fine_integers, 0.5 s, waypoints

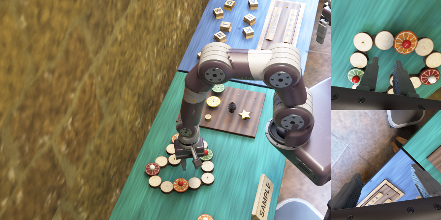R 312 -270 278, 0 0 -100, 0 100 0, 94. L 267 401 78, 0 0 -100, 48 88 0, 30. Base. Camera -465 890 1376, 57 -33 -75, -56 -83 -7
31229,-27012,27840,-3,-31399,20,9400,26735,40065,7831,-7777,-30380,-31,3007,0,0,0

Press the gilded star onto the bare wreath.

31268,-27097,27816,-1,-31408,-9,9400,31935,20124,8119,-4593,-30993,47,6007,0,1,0
